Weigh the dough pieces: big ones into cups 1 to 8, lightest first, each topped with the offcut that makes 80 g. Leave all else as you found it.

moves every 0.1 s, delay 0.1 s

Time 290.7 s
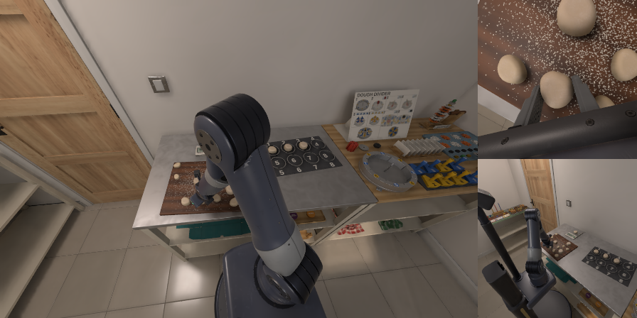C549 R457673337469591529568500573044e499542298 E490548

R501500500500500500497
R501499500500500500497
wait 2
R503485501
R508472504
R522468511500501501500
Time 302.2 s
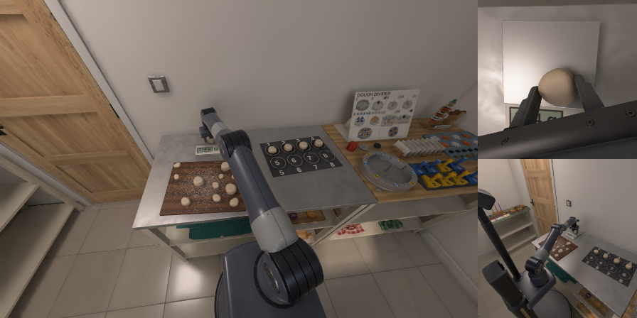C549 R455669436487595530591500541051e498593344 E490548

R501500499500500500497
R501500499500500500497
R501500499500500500497
R501500499500500500497
R501500499500500500497
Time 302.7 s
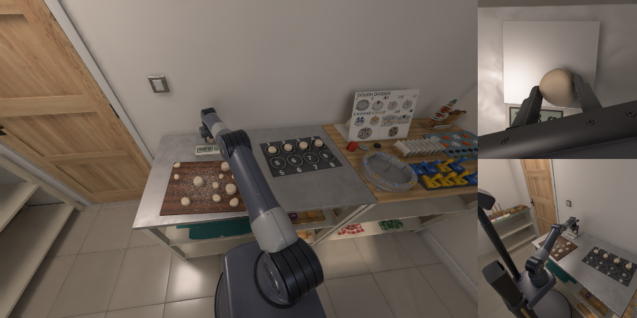C549 R455669436487594530591500541047e498593344 E490548

R501500499500500500497
R501500499500500500497
R501500499500500500497
R501500499500500500497
hold
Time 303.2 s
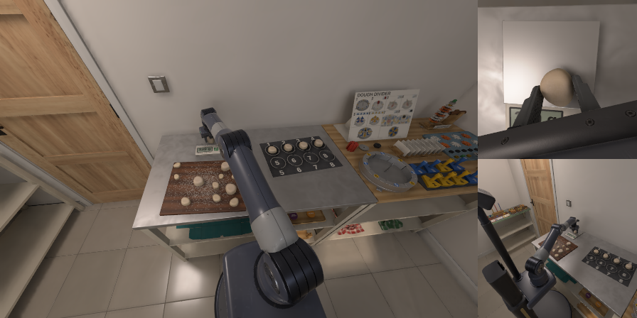C549 R455669436487594530591500541045e498593344 E490548

hold
hold
R505488498
R512477495
R527474489500501500500
